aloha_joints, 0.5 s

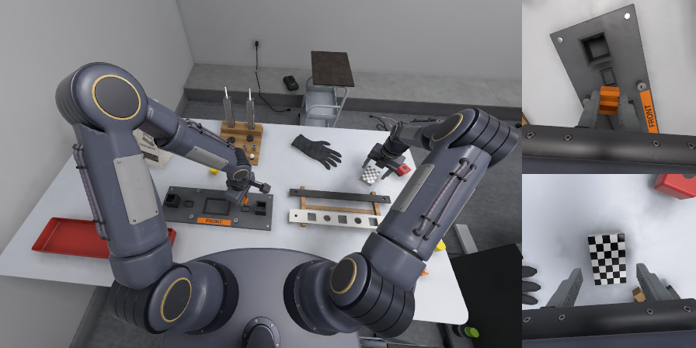R joints 27 52 -7 71 -15 47 19, 514 -471 56, 0 0 -100, -65 -76 0, 74. L joints -12 45 11 119 -51 35 -50, 363 65 100, 0 -1 -100, -89 46 0, 23. Torso joints 537. Base. Head 0 58. Camera 43 -1 786, 53 0 -85, 0 -100 0
[-0.217, 0.791, 0.195, 2.079, -0.887, 0.606, -0.870, 0.21, 0.469, 0.909, -0.130, 1.243, -0.270, 0.824, 0.340, 0.67, 0.537, 0.000, 0.000, 0.000, 0.002, 1.011]

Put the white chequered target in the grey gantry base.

[-0.217, 0.792, 0.195, 2.078, -0.887, 0.606, -0.870, 0.10, 0.484, 0.961, -0.130, 1.204, -0.267, 0.806, 0.332, 0.67, 0.537, 0.000, 0.000, 0.000, 0.002, 1.009]
